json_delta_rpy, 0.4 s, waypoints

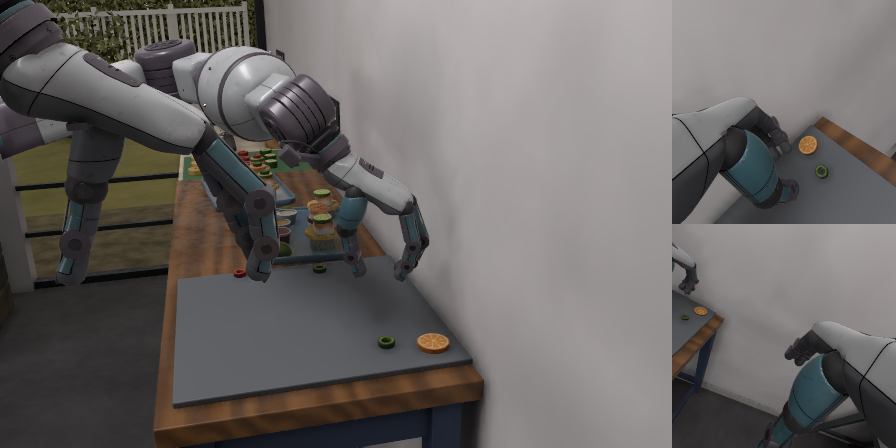R 582 -329 311, 1 0 -100, 100 0 1, 119, tips 21 -14 152, 30 130 154, 6 130 155. L 811 61 125, -1 1 -100, -98 18 1, 39, tips 21 -27 153, 33 -87 155, 9 -87 155. Camera 679 -805 496, 7 94 -33, 100 -9 -3

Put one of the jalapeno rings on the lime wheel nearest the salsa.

{"right": {"position": {"x": 0.4, "y": 0.3, "z": 1.1}, "rotation": {"roll": 0.1, "pitch": -0.1, "yaw": 0.0}, "thumb": {"thumb_x": -0.1, "thumb_y": 0.1, "thumb_z": 0.0}, "index": {"index_x": 0.0, "index_y": -0.1, "index_z": 0.0}}, "left": {"position": {"x": 4.8, "y": -32.4, "z": -63.2}, "rotation": {"roll": -0.2, "pitch": -0.3, "yaw": 0.0}, "thumb": {"thumb_x": 0.0, "thumb_y": -0.9, "thumb_z": 0.0}, "index": {"index_x": 0.0, "index_y": 0.3, "index_z": 0.0}, "middle": {"middle_x": 0.0, "middle_y": -1.0, "middle_z": 0.0}}}
